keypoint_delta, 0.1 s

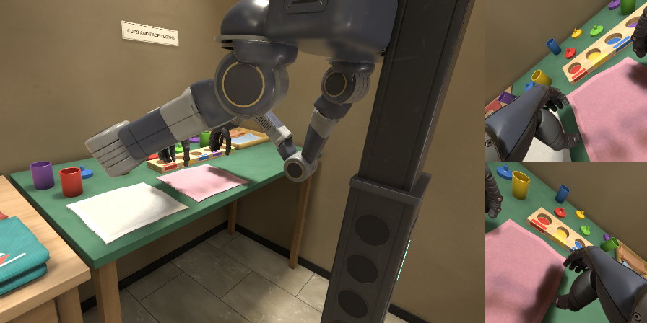R -67 316 1029, 1 100 -7, -77 6 64, 59, tips 15 10 124, 21 84 125, 4 83 125, -13 84 122, -28 86 109. L -198 316 875, 7 100 0, 77 -5 -64, 59, tips 15 -10 124, 21 -83 125, 4 -84 125, -12 -84 121, -28 -87 110. Base. Camera 417, 2 33 94, 100 -7 0

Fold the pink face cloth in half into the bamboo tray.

R505513500502500498495500503i500500500m500500500r500500500l500499500 L502513502504500497497500503t500500500i500500500m500500500r500500500l500500500 B500500500
